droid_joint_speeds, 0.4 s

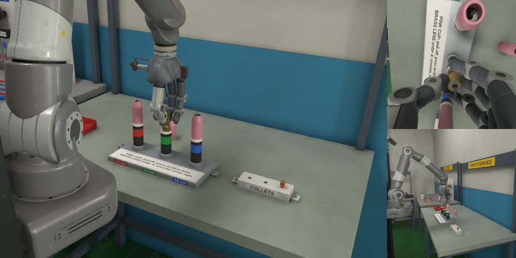R joints -32 12 -20 120 -10 57 -25, 485 111 148, 0 0 -100, 94 33 0, 15, tips 0 -15 175, 30 6 174, 0 23 180, -30 7 175. Torso joints 716. Camera -243 -601 570, 70 58 -41, 65 -76 3

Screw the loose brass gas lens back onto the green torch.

[-0.27, 0.04, -0.29, -0.02, 0.09, 0.04, 1.84, 1.00, 0.000, 0.000, 0.000, 0.000, 0.003, 0.002, 0.000, 0.001, 0.000, 0.000, 0.003, 0.002, -0.001]
